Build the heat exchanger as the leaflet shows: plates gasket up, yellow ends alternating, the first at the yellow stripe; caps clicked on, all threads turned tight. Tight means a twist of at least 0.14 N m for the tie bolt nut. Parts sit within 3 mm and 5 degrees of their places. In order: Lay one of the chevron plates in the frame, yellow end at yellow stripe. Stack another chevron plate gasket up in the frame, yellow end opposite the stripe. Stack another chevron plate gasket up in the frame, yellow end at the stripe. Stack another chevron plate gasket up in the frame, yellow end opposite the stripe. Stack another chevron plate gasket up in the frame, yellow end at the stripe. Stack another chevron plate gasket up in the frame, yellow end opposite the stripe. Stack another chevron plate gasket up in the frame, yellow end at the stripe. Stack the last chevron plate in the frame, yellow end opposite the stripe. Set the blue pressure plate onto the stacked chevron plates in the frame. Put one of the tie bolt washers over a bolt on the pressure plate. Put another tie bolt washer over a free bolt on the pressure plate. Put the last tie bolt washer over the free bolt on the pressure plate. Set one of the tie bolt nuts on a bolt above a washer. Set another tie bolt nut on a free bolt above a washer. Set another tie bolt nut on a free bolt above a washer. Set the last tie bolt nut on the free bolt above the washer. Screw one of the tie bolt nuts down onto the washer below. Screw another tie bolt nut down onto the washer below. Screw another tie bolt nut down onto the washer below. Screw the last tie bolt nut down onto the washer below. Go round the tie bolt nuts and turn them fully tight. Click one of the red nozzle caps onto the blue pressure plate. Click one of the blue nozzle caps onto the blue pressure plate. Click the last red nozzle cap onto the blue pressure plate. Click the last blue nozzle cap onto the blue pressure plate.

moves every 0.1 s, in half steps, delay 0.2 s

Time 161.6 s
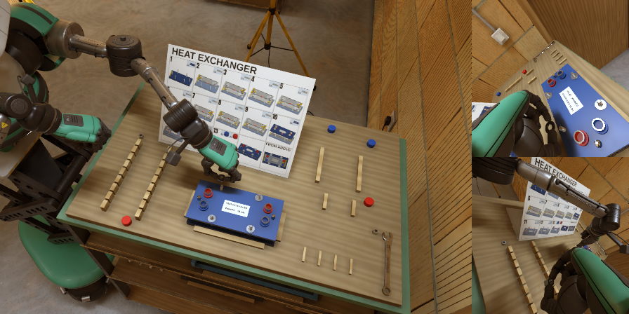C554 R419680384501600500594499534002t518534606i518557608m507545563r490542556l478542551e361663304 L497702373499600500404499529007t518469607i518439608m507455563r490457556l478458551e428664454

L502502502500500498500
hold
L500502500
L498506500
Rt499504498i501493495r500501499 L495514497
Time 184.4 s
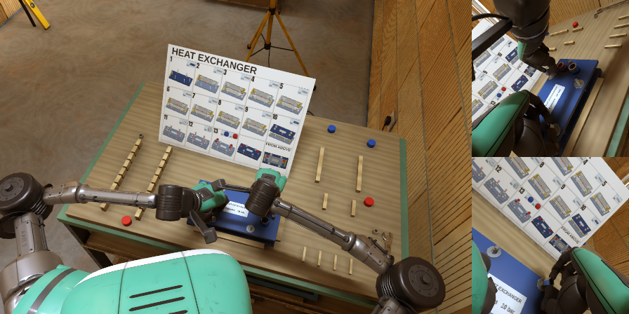C554 R526708369506600505525494597002t517534606i518557607m507545563r490543556l478542551e590674299 L494709351498600503428501431002t518467607i519443608m507456566r490458558l479459553e392674342

Lm500499499r500500499l500500499
Lm500500498
Lt500497498i501505498r500499499
Lm500500499r500499499l500499499
R500500500
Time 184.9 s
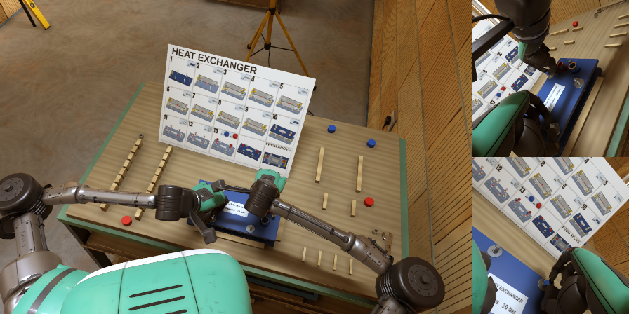C554 R526709369506600505525494597002t517534606i519557607m507545563r490543556l478542551e590674299 L494709351498600503428501431002t518467607i519443608m507456565r490458558l478459553e392674342

R500502500 L502502500m500499499r500500499
R498506500 L502506500l501500499
R498508500t501504498i501493497 L500508500t500496498m500500499r500500499
R500508500 L500506500i500505497m500500499
L500504500r500499499
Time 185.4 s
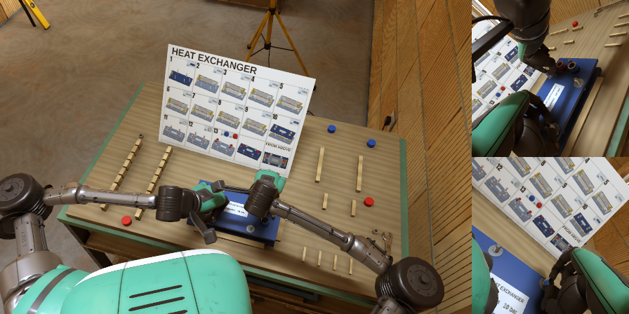C554 R526710369506600505525494597002t517534606i518557607m507545563r490543556l478542551e590675299 L494710351498600503428501431003t518467607i519443608m507455564r490458557l478458552e392675342

hold
hold
hold
Rt500502499i501496498 Lt500498499i501503499
Rt499500500i500499500 L500498500t499500500i500501500
Rt500499500i500501500 Lt500501500i500499500
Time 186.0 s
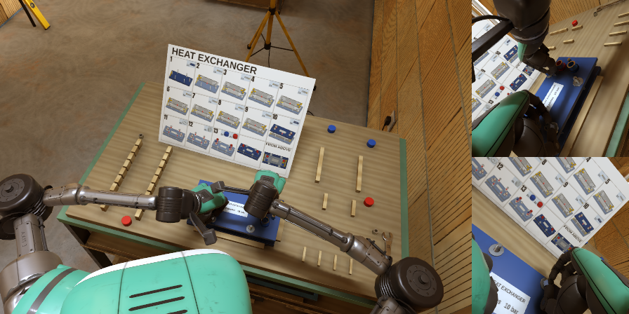C554 R525710369506600505525494597002t518534606i518557608m507545563r490543556l478542551e590675299 L494711351498600503428501431003t518467607i518443608m507455563r490457556l479459551e392675342

R500500500t500498500i500502500 L500496500t500502500i500498500
R500496500t500497501i500502500 L500494500t500502499i500497499
R502488500t500496501i499503500 L500488500t500503500i499497500
R506474499500502500500t500493500i499508500m500499504r500499504l500499503 L497474503t500507501i499492500m500501504r500502503l500501502
R519464496500506500500t500496499m500499506r500499503 L489458512t500505500m500502507r500501503l500502505
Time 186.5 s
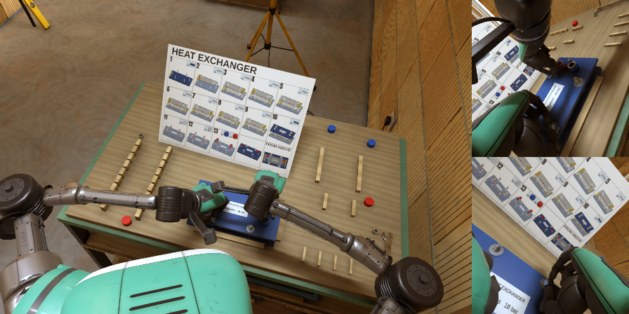C554 R526709369506600505525494597007t518530607i518560608m507545563r490543556l478542551e590674299 L494710351498600503428501431007t518470607i518440608m507455563r490457556l479459551e392675342

R547460490500514502500m500500506r500498507l501498506 L473446533498500500500t499502499m500502507r500502506
R578462482498522502500m500500506r500499504l500499504e535480458 L456442554m499500506
R603472475498530502500m500500506l500500503e545482440 L439452575m499499504r500500504l500500502
R618484472500534502500r500500502l500500502e551490425 L426466588500500498500r500500502
R627494470499536504500e546496420 L418484597m500500502r500500502l500500502
